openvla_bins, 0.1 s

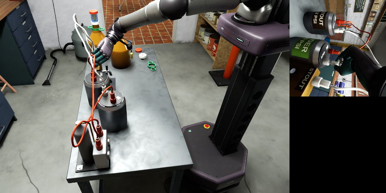R -244 -156 958, -77 59 26, 19 59 -79, 3, tips 12 35 123, 16 61 126, 7 46 63, -10 44 56, -22 42 51. Base. Camera 726, 0 -76 -65

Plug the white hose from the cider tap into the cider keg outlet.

128 129 129 126 129 127 0 128 128 128 128 128 128 128 128 128 128 128 128 128 128 128 128 128 128
